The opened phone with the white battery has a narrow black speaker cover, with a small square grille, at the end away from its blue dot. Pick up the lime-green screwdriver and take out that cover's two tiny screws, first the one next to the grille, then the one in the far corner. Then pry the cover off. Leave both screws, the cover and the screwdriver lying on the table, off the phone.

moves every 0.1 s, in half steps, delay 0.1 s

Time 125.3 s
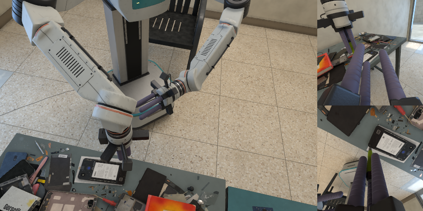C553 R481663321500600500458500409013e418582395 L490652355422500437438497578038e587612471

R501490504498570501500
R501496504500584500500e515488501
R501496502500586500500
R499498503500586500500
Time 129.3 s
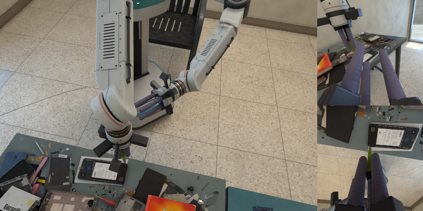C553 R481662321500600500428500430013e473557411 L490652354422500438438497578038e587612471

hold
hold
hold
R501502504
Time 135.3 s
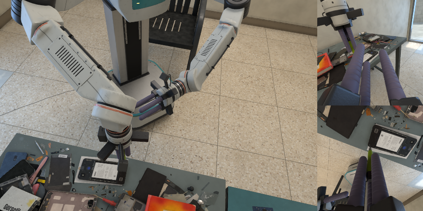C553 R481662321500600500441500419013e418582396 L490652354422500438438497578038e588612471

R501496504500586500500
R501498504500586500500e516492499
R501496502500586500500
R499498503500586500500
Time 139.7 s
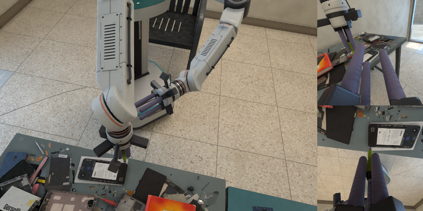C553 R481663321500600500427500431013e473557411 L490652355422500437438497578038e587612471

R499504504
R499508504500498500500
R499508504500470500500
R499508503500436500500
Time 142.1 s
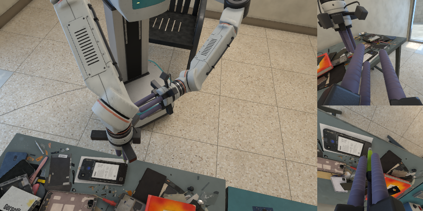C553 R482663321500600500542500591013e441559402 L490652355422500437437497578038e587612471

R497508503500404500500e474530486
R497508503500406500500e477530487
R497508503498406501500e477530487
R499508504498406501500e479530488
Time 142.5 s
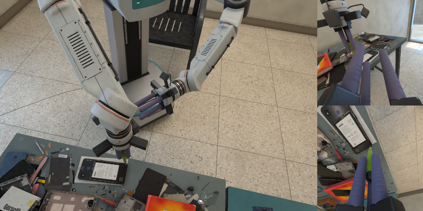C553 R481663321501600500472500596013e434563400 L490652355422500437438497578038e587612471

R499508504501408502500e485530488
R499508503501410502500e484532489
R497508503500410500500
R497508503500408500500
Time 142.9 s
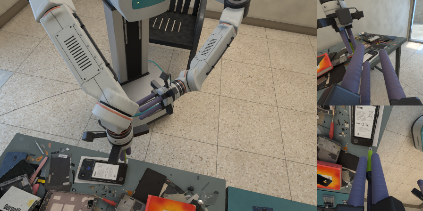C553 R481663321500600500417500556013e429568398 L490652355422500437437497578038e587612471

R497508503500408500500
R497508503500410500500
R497508505500410500500
R499508504500412500500
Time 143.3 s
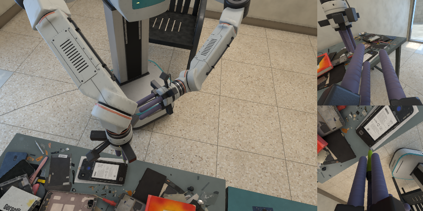C553 R481663321500600500400500491013e424572397 L490652355422500437438497578038e587612471

R499508504500412500500
R499508503500416500500e491532492
R497508503500436500500
R497508503500454500500
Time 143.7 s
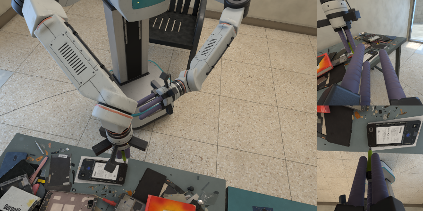C553 R481663321500600500425500434013e422577396 L490652355422500437437497578038e587612471

R499508503500462500500
R499508504500464500500
R499508504500464500500
R499508504500466500500e494532494
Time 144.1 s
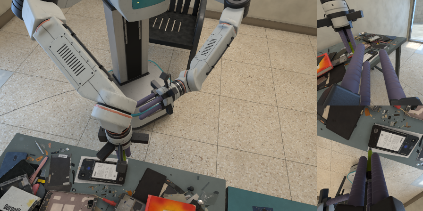C553 R481663321500600500446500416013e420579396 L490652355422500437438497578038e587612471

R499508504500478500500e493538492
hold
hold
R499498503
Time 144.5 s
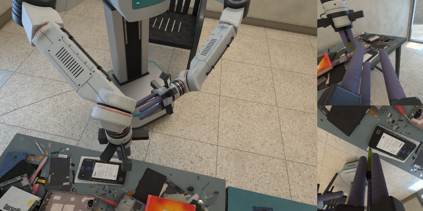C553 R481663321501600500458500409013e418583395 L490652355422500437438497578038e587612471

R499490503501506502500
R499488503501536502500
R501488504500568500500
R502492506498584501500
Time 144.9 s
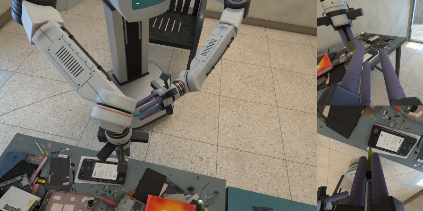C553 R481662321500600501441501419013e419582396 L490652354422500438438497578038e588612471

R501496504500586500500e515490499
R501498502500586500500
R499498503500586500500
R501496504500586500500
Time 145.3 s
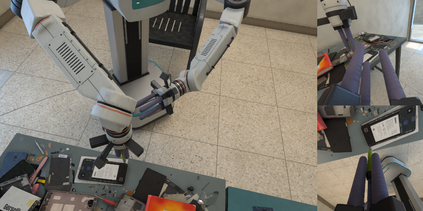C553 R481662321500600500404500473013e420577396 L490652354422500438438497578038e588612472

R499496504500586500500
R501496502500586500500e521490499
R501496502500588500500
R499498503500588500500
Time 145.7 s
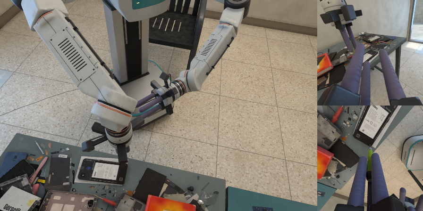C553 R481662321500600500408500538013e423573397 L490652355422500438438497578038e588612471

R501498504500588500500
R499496504501590502500
R501496504500590500500e528488501
R501496502500590500500
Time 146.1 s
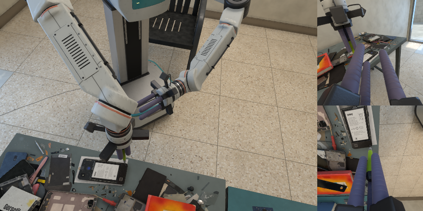C553 R481662321500600500453500588013e427568399 L490652354422500438438497578038e588612471

R499498503500590500500
R499496503500590500500
R499496504500590500500e528492501
R501496504500592500500
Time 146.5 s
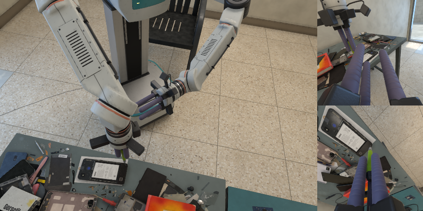C553 R481662321500600500520500598013e432563400 L490652354422500438438497578038e588612471

R501498504500594500500
R501496502500594500500
R499496504500594500500
R499498504500594500500
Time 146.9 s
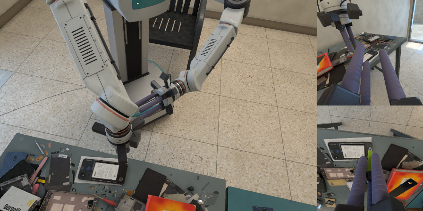C553 R481662321500600500580500560013e439559402 L490652354422500438438497578038e588612471

R501498504500594500500e534500501
R501496502500594500500
R499496503500594500500
R501496504500594500500
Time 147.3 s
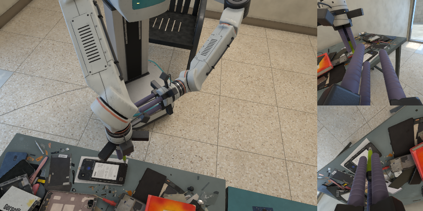C553 R481662321500600500600500491013e446557404 L490652354422500438438497578038e588612471

R501496504500592500500
R501498502500592500500
R501498502500594500500
R499498504500594500500
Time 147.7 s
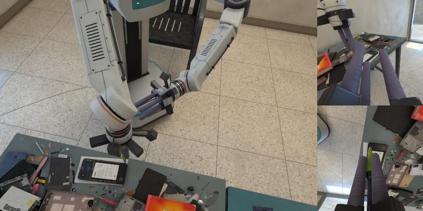C553 R481662321500600500569500428013e454555406 L490652355422500437438497578038e588612471

R499496504501592502500
R499496504501590502500
R501498504500590500500
R501498504500590500500
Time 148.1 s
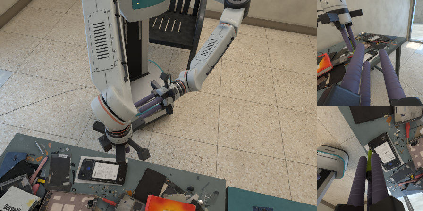C553 R481662321500600500505500400013e462555408 L490652354422500437438497578038e588612471

R499498503500590500500
R501496502500590500500
R499498504500588500500e544522504
R501498504501558502500
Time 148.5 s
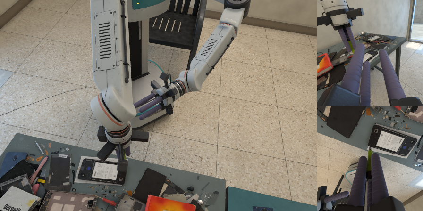C553 R481662321501600500440501420013e468556410 L490652354422500437438497578038e587612471

R501496504501520502500
R501496502
R499498503
hold
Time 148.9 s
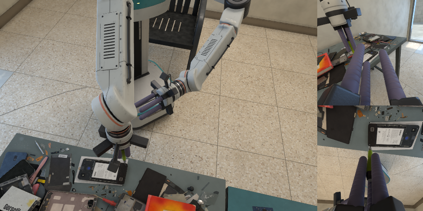C553 R481662321500600501427500431013e472557411 L490652354422500437438497578038e588613471

R501500504497500499500
R501504504
R501506504
R501504504
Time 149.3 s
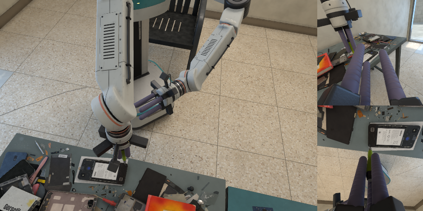C553 R481663321500600500427500431013e472557411 L490652355422500438438497578038e588613471

R501506504
R501508504500498500500
R501508502500470500500
R501508502500436500500
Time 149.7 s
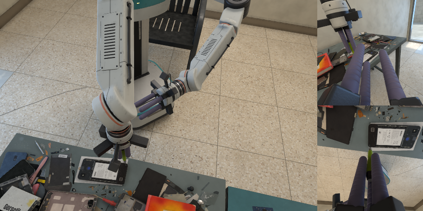C553 R481663321500600499430499429013e473557411 L490652355422500438438497578038e587613471

R499508503500416500500
R499508504500410500500e481506487
R499508504500410500500e481506487
R499508504500408500500
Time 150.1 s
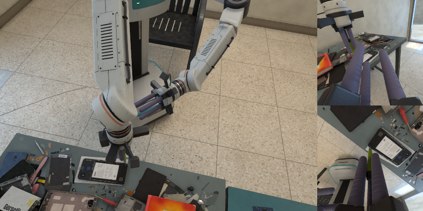C553 R481663321500600499485499401013e469556410 L490652355422500438438497578038e587613471

R499508504502408499500
R499508504502410499500
R497508505500408500500
R497508505500406500500
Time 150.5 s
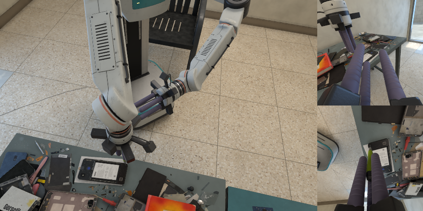C553 R481663321500600499551499414013e463556408 L490652355422500437438497578038e587613471

R499508504500406500500
R499508503503406501500
R497508503503406501500
R497508505500404500500
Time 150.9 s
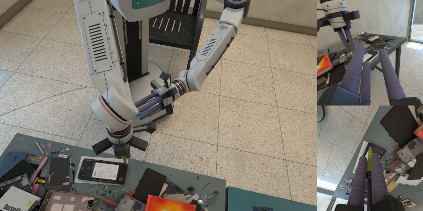C553 R481663321500600500595500469013e456555406 L490652355422500437438497578038e587613471

R497508505500404500500
R497508505500404500500
R499508504501404502500
R499508504501404502500
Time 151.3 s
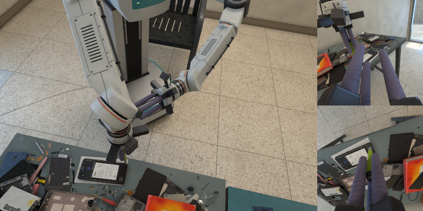C553 R481663321500600499592500540013e448556404 L490652355422500437438497578038e587613471

R497508505503404501500
R497508503502404499500
R497508503500404500500
R497508505500406500500e467530484
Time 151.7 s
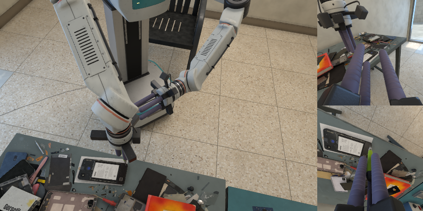C553 R481663321500600500542500591013e441559402 L490652355422500437437497578038e587612471

R497508505500406500500e467532484
R497508503500404500500e474532486
R497508503499406503500e478530486
R499508503499408503500
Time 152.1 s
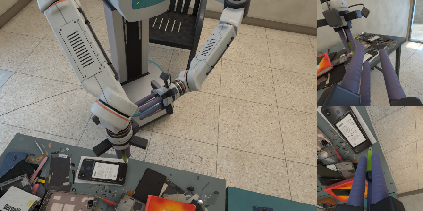C553 R481663321501600500472500596013e433563400 L490652355422500437438497578038e587612471

R497508503500408500500
R497508503500408500500
R497508503500408500500
R497508505500408500500
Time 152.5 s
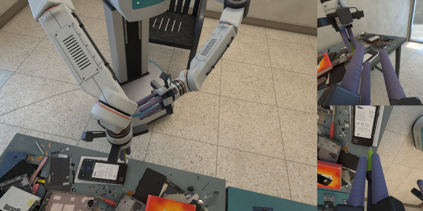C553 R481663321500600500417500556013e428568399 L490652355422500437438497578038e587612471

R499508504500410500500
R499508504498410501500
R497508503498412501500e486534490
R497508503500412500500e488536489
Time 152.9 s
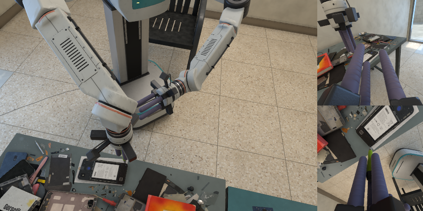C553 R481663321500600499400500491013e424572397 L490652355422500438438497578038e587612471

R497508503501412502500e493530492
R499508503501416502500e496530493
R499508503500434500500e498524494
R497508503500454500500e499516496
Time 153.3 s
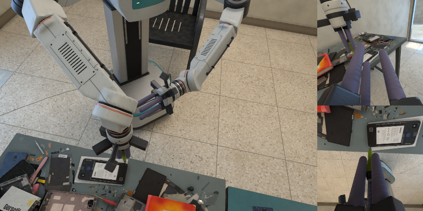C553 R481663321500600500425500434013e421577396 L490652355422500437438497578038e587612471

R497508503500462500500
R497508503500462500500
R499508504500462500500e498524494
R499508504501468502500e496534493
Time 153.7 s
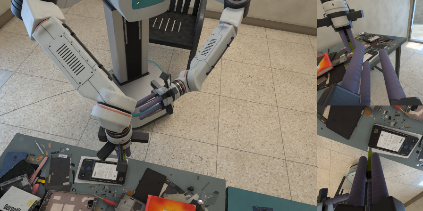C553 R481663321501600500448500415013e420579396 L490652355422500437438497578038e587612471

R497508503501482502500e498528494
R497508503500494500500
hold
hold
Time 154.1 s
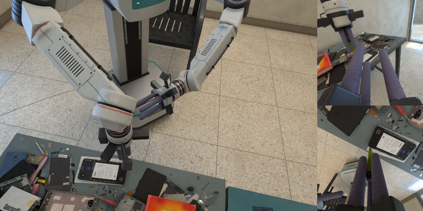C553 R481663321500600499458500409013e418583395 L490652355422500438438497578038e587613471

R499496503
R499486503500506500500
R499484503500536500500
R499488504500570500500
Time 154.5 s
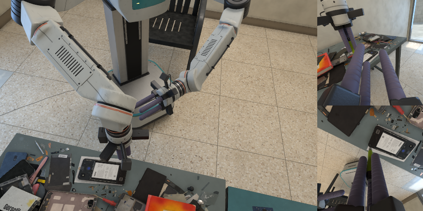C553 R481662321500600500453500412013e418582396 L490652354422500437438497578038e587613471

R501494504500584500500
R501496502500584500500
R499498503500586500500e516490499
R499498503500586500500
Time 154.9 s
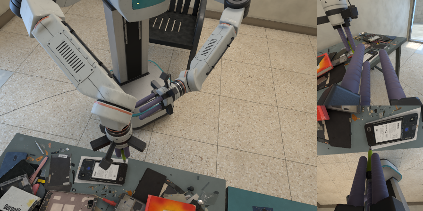C553 R481661321500600499410500457013e420577397 L490652354422500437437497578038e588612472

R501496502502586499500
R501494504502586499500
R501496504500588500500
R499498504500590500500e519490500
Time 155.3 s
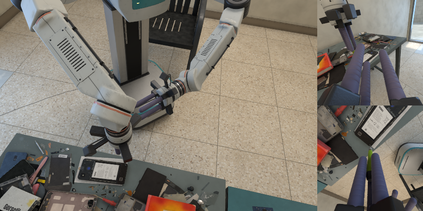C553 R481661321500600500402500522013e422573397 L490652354422500438438497578038e588612471

R499498504500590500500
R499498503500590500500
R501496502500590500500
R501496504500590500500
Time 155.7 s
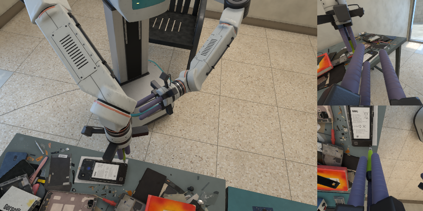C553 R481662321500600500439500579013e425569398 L490652354422500438438497578038e588612472

R499496504500590500500e525490500
R501496502500590500500
R501498502500592500500
R501496504500594500500
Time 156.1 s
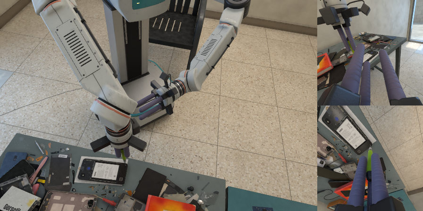C553 R481661321500600500504500600013e430564400 L490652354422500438438497578038e588612471

R501496504500594500500
R499496504500592500500
R499498503500592500500
R499496503500594500500e530496502
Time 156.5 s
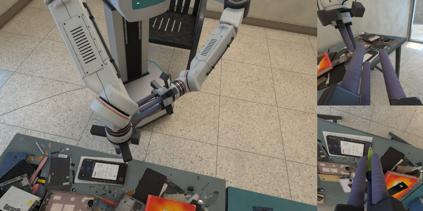C553 R481661321500600500569500572013e437559402 L490652355422500437438497578038e588612471

R501496504499594498500
R501498504499592498500
R501498502500594500500
R501496502500594500500
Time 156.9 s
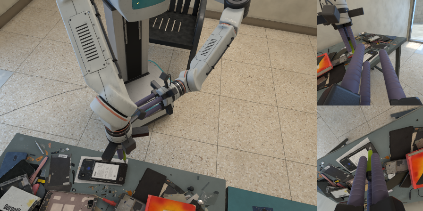C553 R481661321500600500600500508013e444556404 L490652355422500438438497578038e587612471

R501496504500592500500
R499496504500592500500
R499498504500594500500
R499498504500594500500
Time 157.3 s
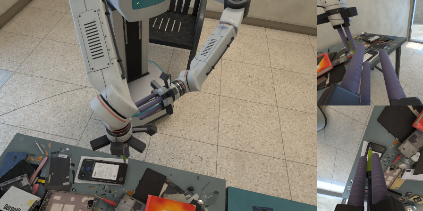C553 R481661321500600500580500441013e452554406 L490652355422500437438497578038e587612471

R501498502500592500500
R501496502500594500500
R499496503500594500500e527512499
R499498504500592500500
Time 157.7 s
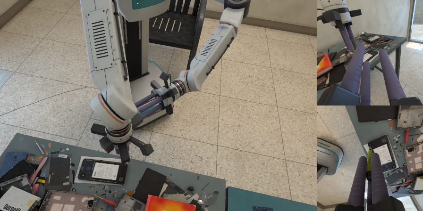C553 R481661321500600500521500402013e460554408 L490652354422500437438497578038e587612471

R499498504500590500500
R501498504500588500500
R501496504500588500500e537518502
R501496502500582500500e549524507
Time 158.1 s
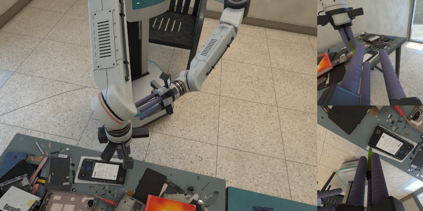C553 R481661321500600500454500411013e466555410 L490652354422500437438497578038e587612471

R501496502500548500500
R501498504500514500500
hold
hold
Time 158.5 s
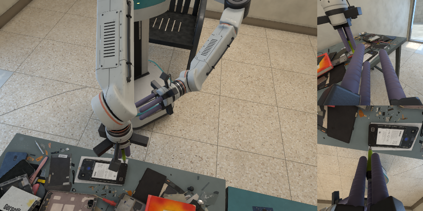C553 R481661321500600500429500429013e473557411 L490652354422500437438497578038e588612471

R501502504
R503508503
R501508504
R499504504
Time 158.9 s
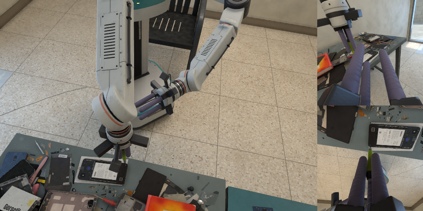C553 R481663321500600500429500429013e473557411 L490652355422500438438497578038e587612471

R499506504
R499508504500494500500
R499508503500462500500
R499508503500430500500e487510487
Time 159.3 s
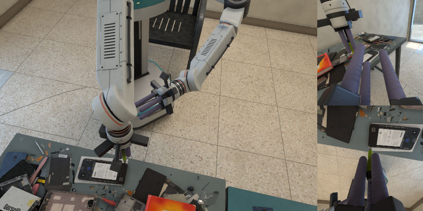C553 R481663321500600499434500425013e473557411 L490652355422500438438497578038e587612471

R499508503500416500500
R499508503500410500500
R499508504500408500500
R499508504500408500500
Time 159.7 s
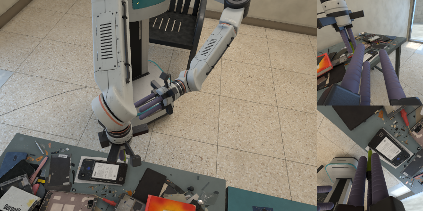C553 R481663321500600499491500400013e468556410 L490652355422500438438497578038e587613471

R499508504500408500500
R499508504500408500500
R499508504500406500500
R499508504502406499500
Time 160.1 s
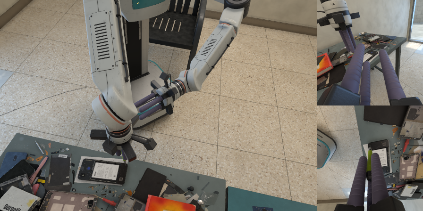C553 R481663321500600499558499418013e462555408 L490652355422500437438497578038e587613471

R499508504503406501500
R499508504500404500500
R497508505500404500500
R497508505500404500500
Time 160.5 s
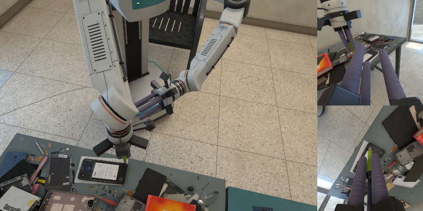C553 R481663321500600499597500477013e455555406 L490652355422500437438497578038e587613471

R499508503501406502500
R499508503501406502500
R497508505500404500500
R497508505500404500500
